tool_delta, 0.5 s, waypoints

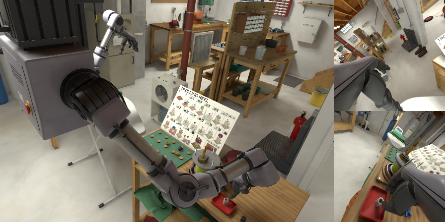R 309 739 613, 0 100 -1, -55 0 83, 26, tips 15 27 124, 22 67 125, 5 67 125, -11 40 66, -27 38 59. L -210 390 1370, 0 100 0, -73 0 -69, 96, tips 15 12 123, 26 -105 124, 5 -106 125, -16 -106 122, -40 -102 103. Base. Camera 805, 4 51 86, 100 -7 0

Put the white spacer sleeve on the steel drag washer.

R503500543499499500501t500500500i500500500m500500500r500500499l500500500 L500500500t500500500 B500500500
